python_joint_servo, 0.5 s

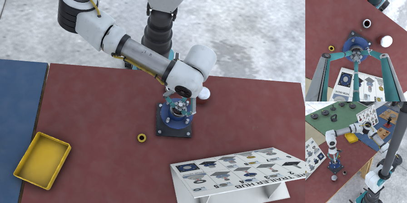R joints 113 5 -100 81 -72 86 154, 492 141 148, 0 0 -100, -16 99 0, 32, tips 0 -22 200, 20 11 201, -20 12 200. Torso joints 282. Base. Camera 942 42 1116, -42 0 -91, -19 98 9
arm.servo_j([1.969, 0.094, -1.740, 1.408, -1.254, 1.492, 2.684])
arm.gripper.move(0.032)
arm.move_thumb(0.000, -0.022, 0.200)
arm.move_index(0.020, 0.011, 0.201)
arm.move_middle(-0.020, 0.012, 0.200)
torso.move(0.282)
base.move(0.000, 0.000, 0.000)

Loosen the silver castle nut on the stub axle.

arm.servo_j([1.963, 0.094, -1.735, 1.408, -1.259, 1.495, 2.616])
arm.gripper.move(0.029)
arm.move_thumb(0.000, 0.012, 0.185)
arm.move_index(-0.023, -0.013, 0.178)
arm.move_middle(0.022, -0.012, 0.178)
